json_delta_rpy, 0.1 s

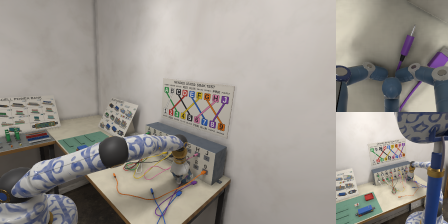R 655 -200 -1, 22 6 -97, -6 -99 -8, 17, tips 0 -15 132, 11 8 131, 18 -10 95. Base. Camera 30 -677 561, 70 67 -24, 70 -71 6

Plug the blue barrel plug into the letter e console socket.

{"arm": {"grip": 0.13}}
